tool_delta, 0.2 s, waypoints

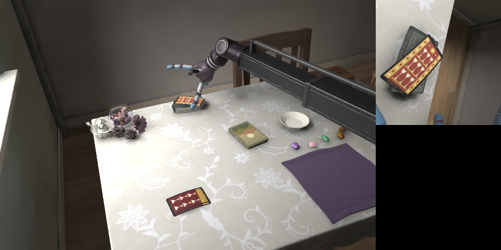R -41 679 1187, -64 74 21, -8 -34 94, 142, tips 0 -109 128, 95 55 129, -96 55 128. Camera 779, -3 59 81, 100 6 0

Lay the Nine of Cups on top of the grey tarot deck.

R505503463490518500500t500500500i500500500m500500500
